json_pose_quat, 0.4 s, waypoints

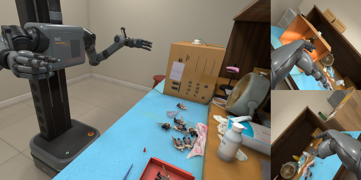R 451 -339 291, 77 63 -7, 63 -77 -1, 26, tips 24 41 123, 29 110 122, 6 56 117, -13 57 117. L 452 339 305, 77 -64 -9, -64 -77 3, 96, tips 17 13 122, 29 -106 124, 6 -107 125, -18 -107 121. Camera 874 -622 414, -39 83 -40, 89 45 8
{"right": {"position": [0.451, -0.339, 0.291], "rotation": [0.233, -0.691, -0.241, -0.640], "gripper": 0.026, "thumb": [0.024, 0.041, 0.123], "index": [0.029, 0.110, 0.122], "middle": [0.006, 0.056, 0.117], "ring": [-0.013, 0.057, 0.117]}, "left": {"position": [0.452, 0.339, 0.305], "rotation": [0.239, 0.699, -0.239, 0.630], "gripper": 0.096, "thumb": [0.017, 0.013, 0.122], "index": [0.029, -0.106, 0.124], "middle": [0.006, -0.107, 0.125], "ring": [-0.018, -0.107, 0.121]}}

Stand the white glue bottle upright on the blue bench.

{"right": {"position": [0.453, -0.336, 0.291], "rotation": [0.228, -0.696, -0.246, -0.635], "gripper": 0.018, "index": [0.030, 0.112, 0.122], "middle": [0.006, 0.041, 0.104], "ring": [-0.012, 0.040, 0.107]}}
